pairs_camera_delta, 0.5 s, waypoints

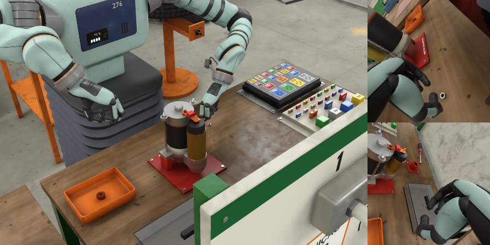R -168 3 911, 4 80 60, 98 9 -18, 6, tips 14 26 91, 15 52 91, 5 37 62. L 79 -14 1290, 3 80 60, 55 -51 66, 8, tips 15 -25 91, 15 -54 92, 5 -36 63. Base. Camera 795, -3 -80 -60

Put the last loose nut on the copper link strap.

R: grip=+1 thumb thumb_x=+0 thumb_y=+0 thumb_z=+0 index index_x=+0 index_y=+0 index_z=+0 middle middle_x=+0 middle_y=+0 middle_z=-1 | L: position x=+1 y=+23 z=+19 rotation rx=+0.1 ry=-1.0 rz=-0.6 grip=-1 thumb thumb_x=+0 thumb_y=-1 thumb_z=-1 index index_x=+0 index_y=+0 index_z=+0 middle middle_x=+0 middle_y=+0 middle_z=-1 | base forward=+0 left=+0 turn_left=+0.0
